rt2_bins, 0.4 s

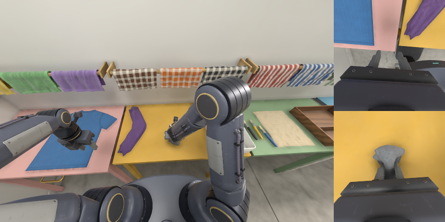R 409 -66 24, 42 -3 -91, -5 -100 1, 24. L 290 360 172, -1 0 -100, 0 -100 0, 48. Base. Head -3 49. Camera 50 -3 692, 66 -3 -75, -5 -100 0

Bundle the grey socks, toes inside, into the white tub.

0 129 127 143 128 128 128 206 128 128 128 128 128 128 143 128 128 128 128 128
